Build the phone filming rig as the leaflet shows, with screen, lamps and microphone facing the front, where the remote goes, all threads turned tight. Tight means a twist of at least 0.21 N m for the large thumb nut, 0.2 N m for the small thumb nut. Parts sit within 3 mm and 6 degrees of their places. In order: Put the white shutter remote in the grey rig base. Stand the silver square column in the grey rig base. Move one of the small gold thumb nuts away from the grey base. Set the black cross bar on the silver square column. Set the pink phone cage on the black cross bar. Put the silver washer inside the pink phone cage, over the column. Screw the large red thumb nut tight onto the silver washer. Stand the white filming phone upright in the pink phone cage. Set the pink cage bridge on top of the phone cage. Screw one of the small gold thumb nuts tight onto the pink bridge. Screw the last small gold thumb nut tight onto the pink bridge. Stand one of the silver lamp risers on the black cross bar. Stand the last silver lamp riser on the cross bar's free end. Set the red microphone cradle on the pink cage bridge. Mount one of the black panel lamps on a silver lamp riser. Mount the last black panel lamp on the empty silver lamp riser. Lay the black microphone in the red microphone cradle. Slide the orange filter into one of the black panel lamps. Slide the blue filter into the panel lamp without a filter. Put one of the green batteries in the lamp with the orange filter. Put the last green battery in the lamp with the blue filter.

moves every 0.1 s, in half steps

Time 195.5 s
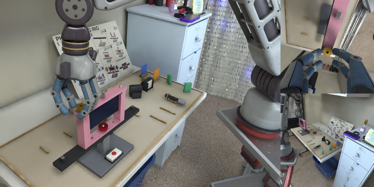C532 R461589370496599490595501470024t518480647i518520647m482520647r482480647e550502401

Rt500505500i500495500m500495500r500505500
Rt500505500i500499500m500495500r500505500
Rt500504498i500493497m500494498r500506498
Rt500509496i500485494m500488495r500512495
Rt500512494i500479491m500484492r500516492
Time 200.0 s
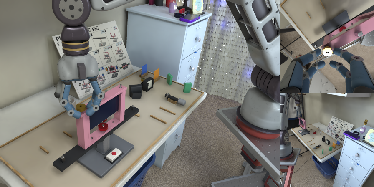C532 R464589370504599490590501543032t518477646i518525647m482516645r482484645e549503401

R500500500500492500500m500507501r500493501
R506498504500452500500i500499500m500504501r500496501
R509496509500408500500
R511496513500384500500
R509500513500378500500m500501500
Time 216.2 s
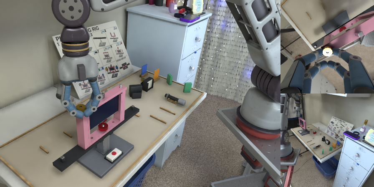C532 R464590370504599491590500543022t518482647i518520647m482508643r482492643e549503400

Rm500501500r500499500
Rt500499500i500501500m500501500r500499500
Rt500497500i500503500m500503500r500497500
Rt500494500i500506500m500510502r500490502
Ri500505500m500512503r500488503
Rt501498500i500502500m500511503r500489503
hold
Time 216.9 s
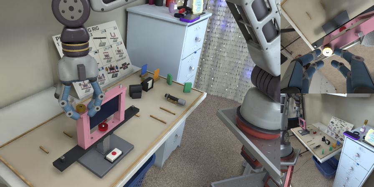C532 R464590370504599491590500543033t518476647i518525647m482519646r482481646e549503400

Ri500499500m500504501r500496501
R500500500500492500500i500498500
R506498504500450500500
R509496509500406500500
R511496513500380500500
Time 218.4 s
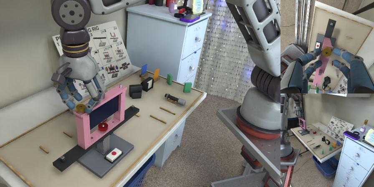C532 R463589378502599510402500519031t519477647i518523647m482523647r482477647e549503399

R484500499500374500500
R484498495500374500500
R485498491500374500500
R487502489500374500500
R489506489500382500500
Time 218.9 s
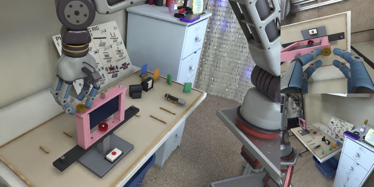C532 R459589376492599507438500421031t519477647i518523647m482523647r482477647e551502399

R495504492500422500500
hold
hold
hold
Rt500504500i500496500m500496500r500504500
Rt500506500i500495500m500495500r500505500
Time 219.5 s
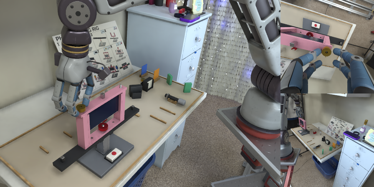C532 R458589375490599504468500405029t519478647i518523647m482522647r482478647e551501399

Rt500506500i500495500m500495500r500506500
Rt500501500i500495500m500495500r500506500
Rt500502499i500498499m500498499r500502499
Rt500508497i500492497m500492497r500508497
Rt500513495i500485494m500486494r500514494
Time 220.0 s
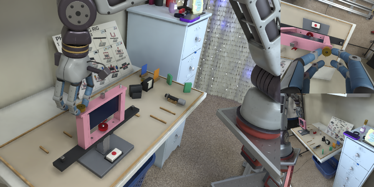C532 R458589375490599504468500405020t519481647i518517646m482515646r482486646e551501399

Rt500516494i500481493m500483493r500517493
R502500502498522500500i500482493m500489495r500511495
R503500508498564500500t500516494i500481492m500491496r500508496
R507500513500600500500
R511500511502614500500m500492497
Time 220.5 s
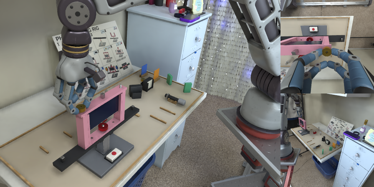C532 R459590377492599506436500424018t519483647i518517646m482506642r482494642e551502399

R513500507500618500500t500515494i500482493r500507497
R514500505500618500500
R514500503500618500500t500514495i500483493m500493497
R514500499500616500500m500494497r500506497
R514500495500618500500i500484494
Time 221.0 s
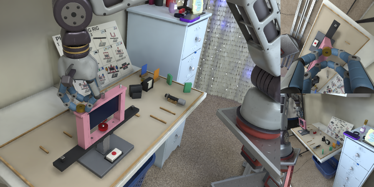C532 R463590378501599510401500514018t518482647i518516646m482506643r482494643e549503399

R515500493500618500500t500513495m500495498
R511500489500618500500i500485494r500505498
R509500487500616500500m500496498
R507500487500618500500
R505500484500618500500r500504498
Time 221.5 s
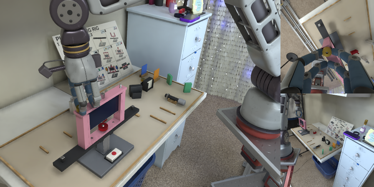C532 R466590376509600504460500592018t518483647i518517646m482506643r482494643e548504399

R501500484500618500500
R497500482500616500500
R497500486500592500500t501511496i499485494
R498500494500550500500
hold
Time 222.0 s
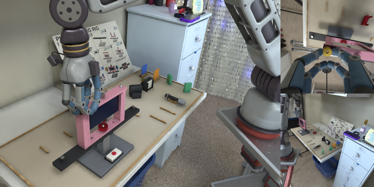C532 R466590372509600496540500591019t518483647i518518646m482506643r482494643e548504400

R500500500
hold
Rt500508497i499489496m500498499r500503499
Rt500503499i500496499m500499500r500501500
Rt500499500i500501500m500501500r500499500
hold
Rt500499500r500499500
Rt500499500i500501500m500501500r500499500
Rt500497500i500503500m500503500r500497500
Rt500495500i500507500m500510502r500490502
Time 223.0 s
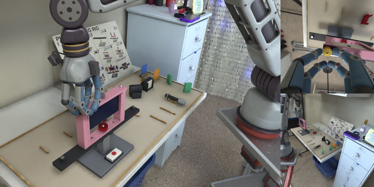C532 R466590372509600496541500591023t518481647i518520646m482508643r482492643e548504400

Rm500512503r500488503
Rm500511502r500489502
Rm500507501r500493501
Rm500504501r500496501
R500500500500492500500i500501500
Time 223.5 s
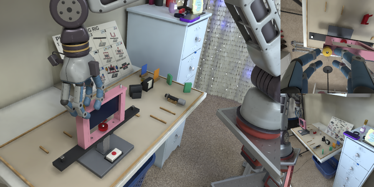C532 R466590372509600496541500591034t518476647i518526646m482522646r482478646e548504400

R502498506500456500500
R501496512500414500500r500499500
R501496514498390500500i500499500
R499500514500384500500i500497500
R495500514500384500500
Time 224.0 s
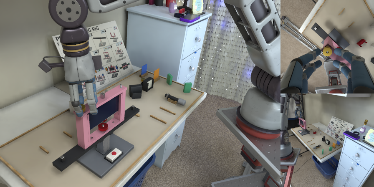C532 R466589375509600503473500596034t518476647i518526646m482523646r482477646e548504399

R491500513500386500500
R489500513500386500500
R489500509500386500500
R487498507500386500500
R486500505500386500500
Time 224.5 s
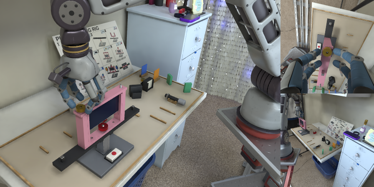C532 R463589378503599510405500530032t518476647i518524646m482523646r482476646e549503399

R484502503500386500500
R484504499500392500500
R490502497500430502500
R496502500500470502500
R500500500
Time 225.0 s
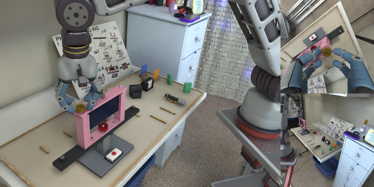C532 R460590378495599510408499460032t518476647i518524646m482523646r482476646e550502399

hold
hold
Rt500504499i500497500m500497500r500503500
Rt500508499i500494500m500494500r500507500
Rt500505500i500491500m500491500r500510500
Rt500501500i500496500m500496500r500505500
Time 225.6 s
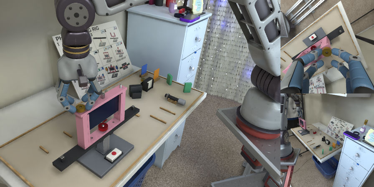C532 R460590378495599510408499460022t518481647i518519646m482518646r482482647e550502399

Rt500498500m500495500r500505500
Rt500510496i500487495m500488495r500512495
Rt500521491i500473487m500475487r500525487
Rt500527487i500463479m500468480r500532480
Rm500476485r500524485
hold
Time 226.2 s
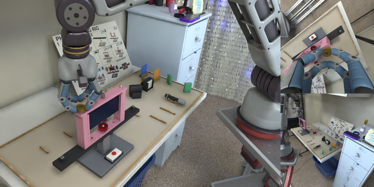C532 R460590378495599510408499460017t518483646i518516646m482505642r482495642e550502399

R502500502500514500500i500465480m500477486r500523486
R506500504500538498500t500525488i500466481m500478487
R508500505500558498500
R508500503500568500500t500524489i500466482r500522487
R510500501500570500500
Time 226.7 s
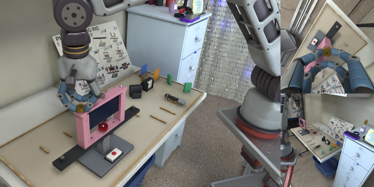C532 R462590378499599510400499500017t518483646i518516646m482505642r482495642e549503399

R510500501500568500500
R508500501500554500500t500523489i500467482m500479488r500521487
R504500500500530500500i500468483r500521488
Rm500480488
Rr500520488
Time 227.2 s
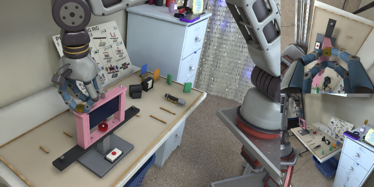C532 R463590378502599510405499530017t517483646i518516646m482505642r482495642e549503399

hold
R502500500500502500500
R502500500500518500500
R504500498500534500500
R506500498500546500500
R506500498500546500500
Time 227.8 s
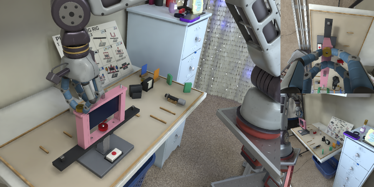C532 R464590378504600509414499552017t517483646i518516646m482505642r482495642e549504399

R504500500500530500500
R502500500i499468484m500480489
Ri499468484
R500500500500502498500t502523489i499468483
Ri498468483
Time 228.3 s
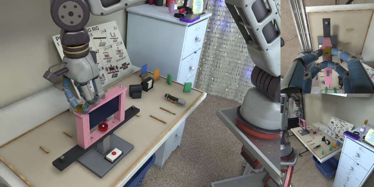C532 R464590378506599508419499559018t517483646i518516646m482505642r482495642e548504399

Ri498468483
Ri498468483
R502500500500510500500i498468483
R502500498500524500500i498468483
R502500498500528500500i498468483
R502500498i498468483
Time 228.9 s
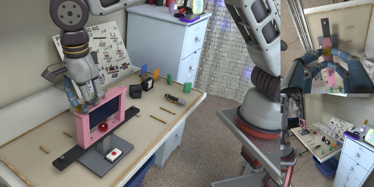C532 R465590377507599508425500566018t518483646i518516646m482505642r482495642e548504399

Ri498468483
Ri498468483
R500500500500502500500i498468483
R500500500500504500500i498468483
R500500498500512500500i498468483
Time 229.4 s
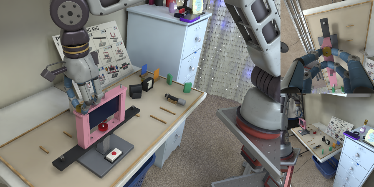C532 R465590377507599508428500569018t518483646i518516646m482505642r482495642e548504399

R502500498500520500500i498468483
R502500498500518500500i497468483
Ri497468483
Ri497468483
Ri497468483
Ri497468483
R500500500500508500500i497468483
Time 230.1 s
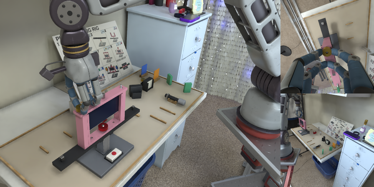C532 R465590377508599507435500576018t518483646i518516646m482505642r482495642e548504399

R502500498500520500500i497468483
R502500498500524500500i497468483
Ri497468483
Ri497468483
Ri497468483
Ri497468483
Rt501518493i497475489m500484492r500516492
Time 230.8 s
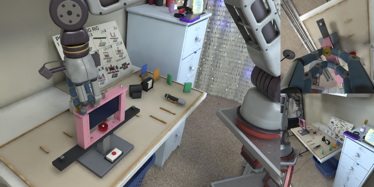C532 R465590377508599506443500582018t518483646i518517646m482505642r482495642e548504399

Rt500506498i499491497m500494498r500506498
Rt500499500i500500501m500500499r500499500
Ri500501500m500501500
Rr500500499
Rt500500499i500500499r500500499
Rt500498500i500502500m500502500r500498500
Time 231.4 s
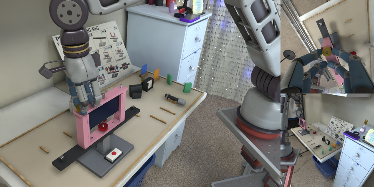C532 R465590377508599506444500583023t517480646i518519647m482507643r482493643e548504399

Rt501494500i500505500m500509502r500491502
Rt501494500i500505500m500512503r500488503
Rt501497500i500503500m500512503r500488503
Rt500501500m500508502r500492502
Rm500505501r500495501
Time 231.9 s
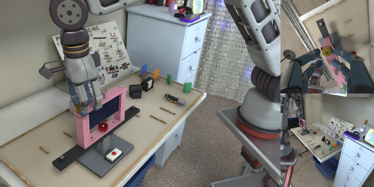C532 R465590377508599506444500583033t518475646i518524647m482520646r482480646e548504399

hold
hold
R500494500t500498500i500502500m500504500r500496500
R500488500
R503480508500504500500i500502500
R507476519500508500500
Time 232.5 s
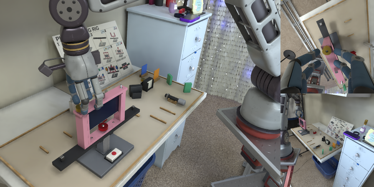C532 R466588377508599506445500583035t518474646i518525647m482526646r482474646e548504399

R513474541500518502500
R519476564500526502500
R527484590500536504500
R534492607500542504500
R539500619500546502500
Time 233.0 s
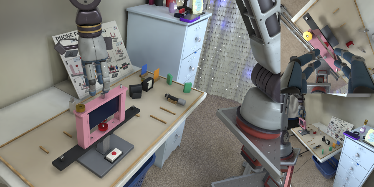C532 R471583395507600503467499594036t518474646i518526647m482526646r482474646e556496409

R539506623500548502500
R537514621500548502500
R537522619502548502500
R537534617502546502500
R537540615500546502500
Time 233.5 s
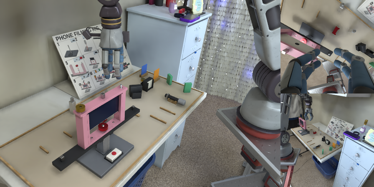C532 R480588425506600500508499600036t518474646i518526647m482526646r482474646e564490422

R535544613500544500500
R535548613500544500500
R535550613500544500500
R535550613500546500500
R535550613500546500500
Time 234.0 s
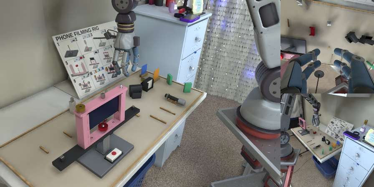C532 R489600454505600497546501589036t518474646i518526647m482526646r482474646e566490434

R535550613500544500500
R535548613500544500500
R535550613500544500500
R535550613500546500500
R535550613498544498500
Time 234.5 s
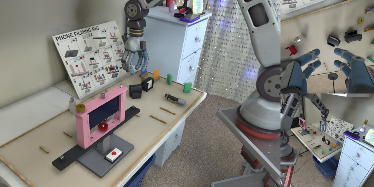C532 R498612482503600494577502564036t518474646i518526647m482526646r482474646e564495449

R535550613498544498500
R535550613500544498500
R534550609500544498500
R532552605498542498500
R527554588498536498500
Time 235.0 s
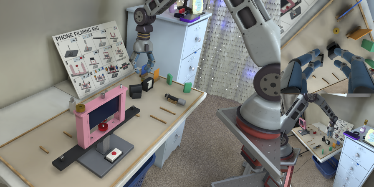C532 R507625510502600490595501531036t518474646i518526647m482526646r482474646e562505467

R523556570500528498500
R515552543502516498500
R508546525500510500500
R503534510500504500500
R500522504
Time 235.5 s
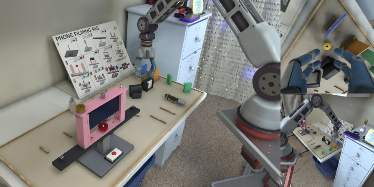C532 R511637521501599489599500516036t518474646i518526647m482526646r482474646e560513477

R500510500
R500504498
hold
hold
hold
R498506500
